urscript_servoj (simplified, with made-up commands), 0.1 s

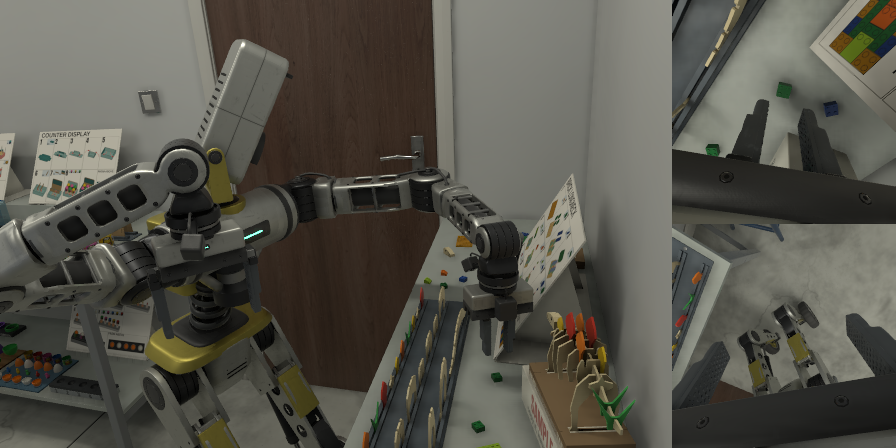R joints 137 59 -100 109 -57 110 -102, 340 -260 297, 0 0 -100, -41 -91 0, 110. L joints 94 30 -96 71 95 -87 -2, 549 180 74, 0 -1 -100, 68 74 0, 29. Torso joints 324. Base. Camera 916 -630 651, -63 70 -34, 76 64 -10
right: servoj([2.3846, 1.0282, -1.7514, 1.9110, -0.9933, 1.9143, -1.7716])
right: rq_move(0)
left: servoj([1.6414, 0.5204, -1.6777, 1.2335, 1.6563, -1.5194, -0.0367])
left: rq_move(187)
set_torso([0.324])
set_base([0.000, 0.000, 0.0000])

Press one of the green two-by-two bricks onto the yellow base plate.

left: servoj([1.5990, 0.5192, -1.6842, 1.2324, 1.6305, -1.4816, -0.0354])
set_base([0.000, 0.000, -0.0002])
